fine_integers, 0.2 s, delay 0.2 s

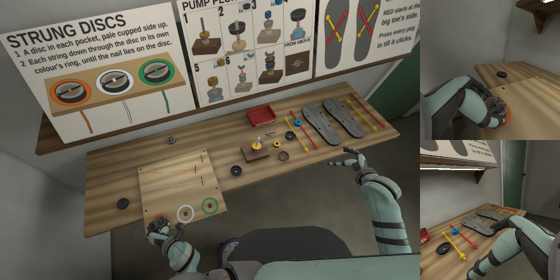R 417 -289 106, 63 44 -64, 57 -82 1, 81, tips 13 -10 103, 18 89 104, 3 90 105. L 232 413 16, 76 11 -64, 15 -99 0, 28, tips 13 -10 105, 12 -63 105, 5 -37 56. Base. Camera 80 192 802, 54 1 -84, -5 -100 -4
41699,-28893,10555,-25163,-7968,-11796,8060,1271,-1037,10330,1780,8910,10423,344,8963,10523,23176,41253,1650,-27837,-2091,-13071,2763,1263,-1019,10461,1247,-6341,10511,516,-3743,5571,0,0,0

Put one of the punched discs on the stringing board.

41688,-28892,10560,-25170,-7964,-11774,8060,1259,-1023,10334,1784,8896,10429,337,8945,10527,23212,41339,1199,-27847,-2094,-13054,1258,1282,-1691,10422,1315,-5722,10420,518,-3742,5582,15,-1,-2
